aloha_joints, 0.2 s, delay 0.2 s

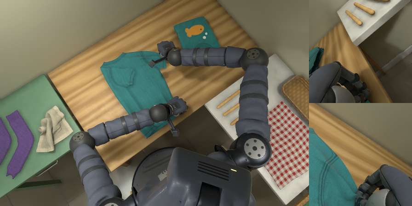R joints 83 40 -112 89 42 -50 82, 629 -215 824, 2 -1 -100, 100 -10 2, 0, tips 15 48 120, 18 58 125, 3 55 123, -13 52 122, -28 55 110. L joints 60 10 -95 104 47 -50 18, 339 -158 816, 1 -4 -100, -13 99 -4, 0, tips 14 -48 121, 25 -52 125, 3 -56 126, -13 -48 122, -27 -50 110. Torso joints 694. Base. Camera 145 68 1990, 23 -12 -96, -43 -90 0
[1.041, 0.182, -1.653, 1.822, 0.826, -0.873, 0.309, 0.00, 0.014, -0.048, 0.121, 0.025, -0.052, 0.125, 0.003, -0.056, 0.126, -0.013, -0.048, 0.122, -0.027, -0.050, 0.110, 1.457, 0.695, -1.959, 1.559, 0.726, -0.875, 1.425, 0.00, 0.015, 0.048, 0.120, 0.018, 0.058, 0.125, 0.003, 0.055, 0.123, -0.013, 0.052, 0.122, -0.028, 0.055, 0.110, 0.694, 0.000, 0.000, 0.000]

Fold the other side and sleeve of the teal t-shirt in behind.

[1.032, 0.209, -1.642, 1.852, 0.805, -0.849, 0.312, 0.00, 0.020, -0.073, 0.107, 0.019, -0.034, 0.116, 0.004, -0.043, 0.120, -0.013, -0.049, 0.122, -0.027, -0.050, 0.110, 1.510, 0.685, -1.955, 1.596, 0.770, -0.938, 1.359, 0.00, 0.020, 0.070, 0.107, 0.020, 0.037, 0.116, 0.004, 0.049, 0.121, -0.013, 0.052, 0.122, -0.028, 0.054, 0.110, 0.695, 0.000, 0.000, 0.000]
